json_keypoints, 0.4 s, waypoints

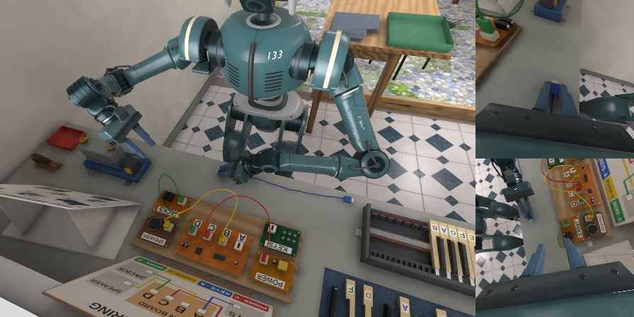R 425 -237 220, 0 50 -87, 100 0 0, 38. L 310 -63 18, 5 -82 -57, -100 -7 1, 19. Base. Camera 769 203 770, -56 -24 -79, -34 94 -5
{"right": {"points": [425.5, -296.9, 324.0, 396.1, -237.1, 220.1, 454.0, -236.9, 220.0]}, "left": {"points": [304.7, 35.4, 86.8, 290.9, -64.1, 18.3, 330.0, -61.5, 17.9]}, "base": [0.0, 0.0, 0.000]}

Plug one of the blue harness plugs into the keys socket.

{"right": {"points": [425.8, -297.1, 323.6, 396.3, -237.4, 219.7, 454.3, -237.1, 219.6]}, "left": {"points": [305.4, 32.8, 99.1, 296.0, -66.2, 30.4, 324.9, -64.4, 30.0]}, "base": [-0.1, -0.2, 0.000]}
